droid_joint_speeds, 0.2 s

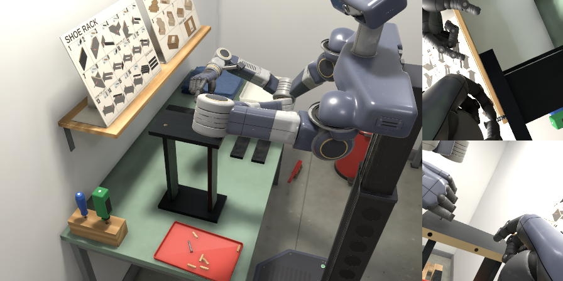R joints 36 47 -43 79 108 -78 -52, 510 -54 385, -5 71 -71, 24 70 68, 55, tips 15 -1 124, 15 94 125, 6 44 74, -10 41 66, -21 39 60. L joints 13 100 -110 131 24 -112 44, 436 105 395, 67 66 -34, -70 72 1, 0, tips 18 -37 106, 20 -54 109, 7 -45 62, -10 -44 56, -22 -41 51. Torso joints 710. Base. Camera 153 1005 1093, 23 -75 -62, -96 -30 0

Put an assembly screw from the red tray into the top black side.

[0.00, 0.00, 0.00, 0.00, 0.00, 0.00, 0.00, 0.43, 0.000, 0.000, 0.000, 0.000, 0.000, 0.000, 0.000, 0.000, 0.000, 0.000, 0.000, 0.000, 0.000, 0.000, 0.000, -0.02, -0.01, 0.00, -0.01, 0.00, -0.02, 0.00, 0.97, -0.002, 0.021, -0.001, -0.004, -0.023, 0.002, 0.000, 0.000, 0.000, 0.000, 0.000, 0.000, 0.000, 0.000, 0.000, 0.000, 0.000, 0.000, 0.00]
